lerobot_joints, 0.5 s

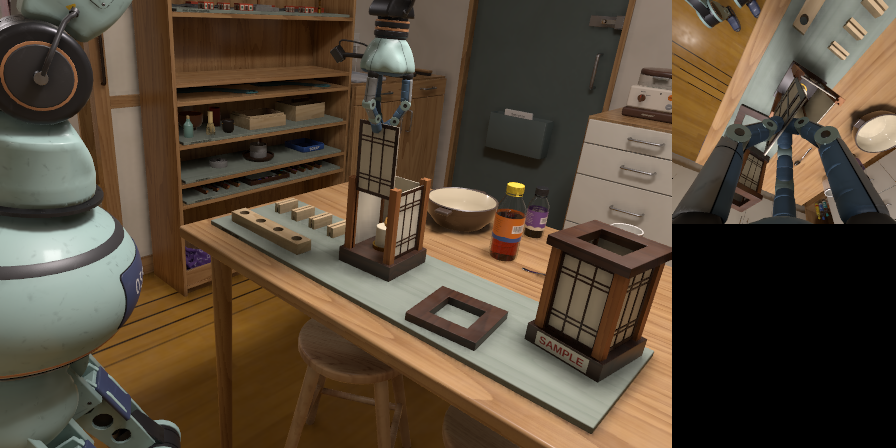R joints -17 26 88 -3 61 -15, 497 153 307, -4 -2 -100, 83 55 -4, 0, tips 0 -9 147, 5 5 147, -7 5 146. Torso joints 285. Base. Camera 156 -765 510, 26 89 -38, 96 -26 6
{"j1.pos": -17.3, "j2.pos": 26.2, "j3.pos": 87.9, "j4.pos": -3.1, "j5.pos": 61.3, "j6.pos": -14.9, "grip.pos": 0, "thumb_x.pos": 0.0, "thumb_y.pos": -8.8, "thumb_z.pos": 147.3, "index_x.pos": 4.9, "index_y.pos": 5.2, "index_z.pos": 146.6, "middle_x.pos": -6.6, "middle_y.pos": 5.2, "middle_z.pos": 146.4, "t1.pos": 284.6, "forward.pos": 0.0, "left.pos": 0.0, "turn_left.pos": 0.0}

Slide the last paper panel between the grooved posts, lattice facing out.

{"j1.pos": -16.8, "j2.pos": 32.6, "j3.pos": 91.9, "j4.pos": -2.9, "j5.pos": 50.6, "j6.pos": -15.6, "grip.pos": 0, "thumb_x.pos": -0.5, "thumb_y.pos": 4.6, "thumb_z.pos": 140.1, "index_x.pos": -8.1, "index_y.pos": -5.8, "index_z.pos": 137.6, "middle_x.pos": 6.3, "middle_y.pos": -3.7, "middle_z.pos": 137.6, "t1.pos": 284.6, "forward.pos": -0.1, "left.pos": 0.1, "turn_left.pos": 0.0}
